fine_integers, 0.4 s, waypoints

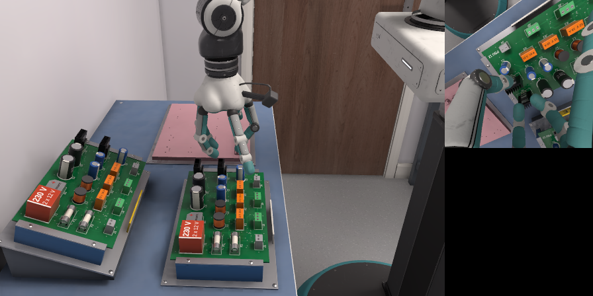R 489 157 112, -3 3 -100, 99 10 -3, 35, tips 0 -26 147, 113 -37 129, 15 20 146, -15 20 146, -112 -36 129. Base. Camera 455 846 516, 5 -86 -51, -100 -5 -1
48926,15734,11219,-20804,-22922,-65,3500,0,-2631,14659,11259,-3663,12942,1509,2035,14617,-1458,2015,14635,-11179,-3625,12946,0,0,0

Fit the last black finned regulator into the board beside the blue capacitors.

46501,19053,13729,-18354,-25145,-30,6983,0,-4408,14658,11210,-3664,12980,2615,3622,14613,-2575,3599,14630,-11308,-3672,12861,-6,-20,0
